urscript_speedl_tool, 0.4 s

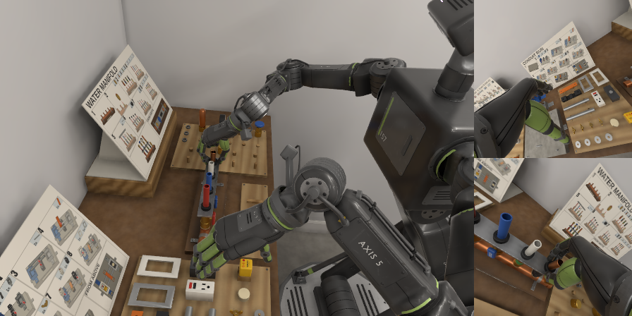R -20 693 820, -2 100 0, -100 -2 5, 22, tips 14 28 124, 24 64 125, 6 65 125, -10 43 56, -22 42 50. L 36 522 355, 0 100 0, 100 0 8, 96, tips 15 12 123, 21 -106 124, 4 -106 125, -13 -107 122, -28 -104 102. Base. Camera 1635, 5 64 77, 100 -8 0

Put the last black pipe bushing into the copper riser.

speedl(in_tool([0.000, 0.000, 0.000, 0.00, 0.00, 0.00]), a=5) # right
rq_move(158) # right
set_thumb([0.002, -0.017, 0.000]) # right
set_index([0.001, 0.025, 0.001]) # right
set_middle([0.000, 0.023, 0.001]) # right
set_ring([0.000, -0.011, 0.010]) # right
set_little([0.002, -0.005, 0.013]) # right
speedl(in_tool([0.000, 0.000, 0.000, 0.00, 0.00, 0.00]), a=5) # left
rq_move(0) # left
set_thumb([0.000, 0.000, 0.000]) # left
set_index([0.000, 0.000, 0.000]) # left
set_middle([0.000, 0.000, 0.000]) # left
set_ring([0.000, 0.000, 0.000]) # left
set_little([0.000, 0.000, 0.000]) # left
set_base([0.000, 0.000, 0.000])
